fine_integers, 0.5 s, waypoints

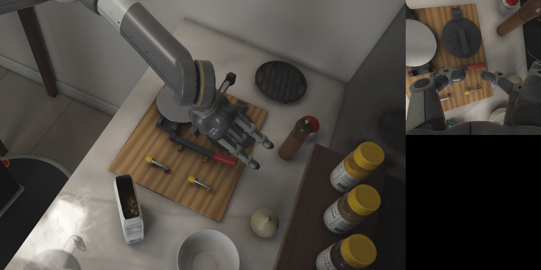R 687 326 157, 23 35 -91, 96 -20 17, 30, tips 0 -28 158, 30 124 158, 0 26 160, -30 124 158. Camera 787 -196 962, -14 51 -85, 88 45 12
68745,32632,15704,-22661,-19019,-6167,3047,0,-2815,15769,3034,12363,15801,0,2562,16007,-3034,12355,15808

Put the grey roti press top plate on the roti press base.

68747,44544,6294,-19855,-21282,-2941,3039,0,-2790,15761,3034,12581,15647,0,2570,15998,-3034,12582,15646
